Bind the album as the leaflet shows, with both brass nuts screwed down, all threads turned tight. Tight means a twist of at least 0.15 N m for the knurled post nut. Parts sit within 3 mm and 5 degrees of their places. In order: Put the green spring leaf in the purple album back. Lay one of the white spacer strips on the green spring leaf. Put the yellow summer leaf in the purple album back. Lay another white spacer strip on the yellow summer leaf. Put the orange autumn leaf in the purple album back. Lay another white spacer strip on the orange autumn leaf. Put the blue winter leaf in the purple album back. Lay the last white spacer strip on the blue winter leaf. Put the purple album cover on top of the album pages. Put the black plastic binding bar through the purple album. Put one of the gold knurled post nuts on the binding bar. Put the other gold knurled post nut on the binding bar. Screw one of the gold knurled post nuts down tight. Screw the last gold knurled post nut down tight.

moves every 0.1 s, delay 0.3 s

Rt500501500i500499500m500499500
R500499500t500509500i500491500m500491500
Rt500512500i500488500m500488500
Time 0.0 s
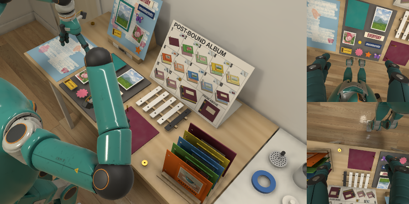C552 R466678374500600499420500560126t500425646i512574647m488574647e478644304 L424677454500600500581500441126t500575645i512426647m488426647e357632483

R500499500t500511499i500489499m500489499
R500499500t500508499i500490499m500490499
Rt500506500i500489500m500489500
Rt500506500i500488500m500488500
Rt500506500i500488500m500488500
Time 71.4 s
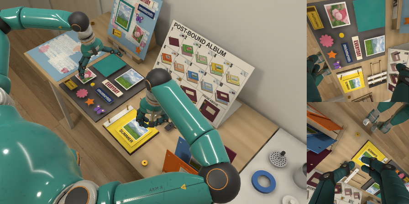C552 R504690369489599507401490497013t500485645i512515646m488514646e537642293 L446698451519598505585481549126t500594633i512407634m488407634e360644450

R539501459502476501500
R537503461502477501500t500499500m500501500
R534504465501478501500
R530507469501481501500
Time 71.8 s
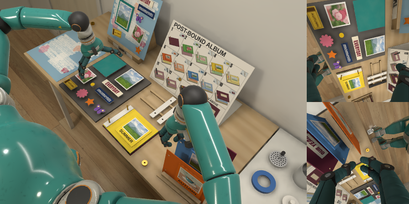C552 R522688349484598506409487461011t500486646i512514647m488513647e534645271 L446698451519598505585481549126t500594633i512407634m488407634e360645450

R525509474501484500500
R520510480501487500500
R514508486501491500500
R509505491500495500500
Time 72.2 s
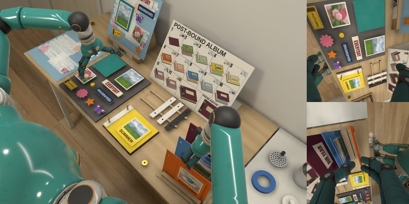C552 R535690336480598503423486437012t500485645i512514647m488514647e531646262 L446698451519598505585481549126t500594633i512407634m488407634e360645450

R505503495500497500500
R502501498
hold
hold
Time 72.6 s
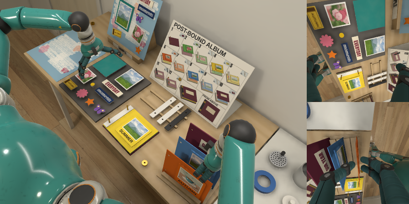C552 R542693328479598501434487426012t500485645i512514647m488514647e529646258 L446698451519598505585481549126t500594633i512407634m488407634e360645450

R500503500
R499507500
R499511500
R499512500500499500500
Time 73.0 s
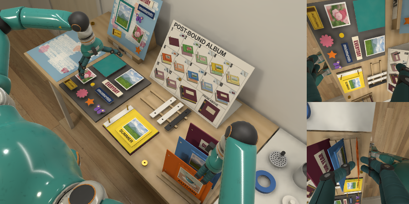C552 R542694328479598501434487426012t500485645i512514647m488514647e528646258 L446698451519598505585481549126t500594633i512407634m488407634e360645450

R499512499
R499512499
R499510499
R500506499t500504500i500495500m500496500
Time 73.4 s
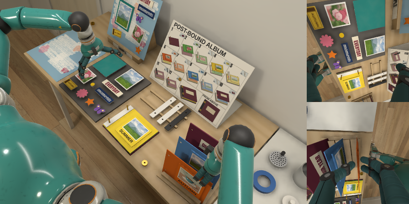C552 R541699328479598501435487425012t500485645i512514647m488514647e528647257 L446698451519598505585481549126t500594633i512407634m488407634e360645450

R500503500t500505500i500494500m500495500
Rt500505500i500494500m500495500
Rt500505500i500494500m500494500
R500499500t500505500m500495500
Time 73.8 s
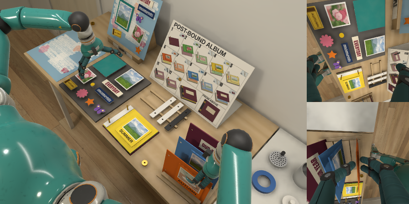C552 R541702327479598501435487425006t500488645i512511647m488511647e528647256 L446698451519598505585481549126t500594633i512407634m488407634e360645450

R500496500t500505497i500495497m500496498
R501492501t500517490i500485492m500488493
R501485503t500527482i500477487m500479488
R499478505t500529480i500476486m500478487
